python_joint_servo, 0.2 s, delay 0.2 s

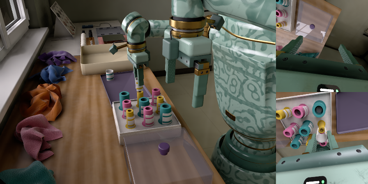R joints 103 37 -73 108 -135 134 24, 495 -150 158, -4 1 -100, -2 -100 -1, 31. L joints 141 41 -99 91 163 -130 98, 528 229 309, 0 0 -100, 0 100 0, 110. Torso joints 182. Base. Camera 774 638 552, -29 -83 -47, -94 34 -2
right.servo_j([1.791, 0.638, -1.271, 1.887, -2.357, 2.334, 0.417])
right.gripper.move(0.031)
left.servo_j([2.458, 0.722, -1.731, 1.586, 2.849, -2.269, 1.704])
left.gripper.move(0.110)
torso.move(0.182)
base.move(0.000, 0.000, 0.000)

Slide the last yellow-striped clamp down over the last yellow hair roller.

right.servo_j([1.767, 0.643, -1.274, 1.899, -2.366, 2.315, 0.431])
right.gripper.move(0.026)
